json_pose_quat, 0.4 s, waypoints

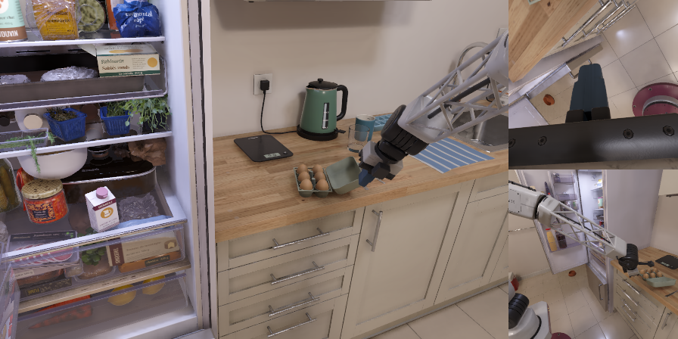R 763 -255 1053, 44 16 -88, -42 -83 -36, 0. Camera 53 398 1549, 81 -37 -46, -41 -91 3
{"arm": {"position": [0.763, -0.255, 1.053], "rotation": [0.139, -0.936, 0.255, -0.197], "gripper": 0.000}}

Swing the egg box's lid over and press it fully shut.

{"arm": {"position": [0.805, -0.377, 1.036], "rotation": [0.133, -0.942, 0.228, -0.205]}}
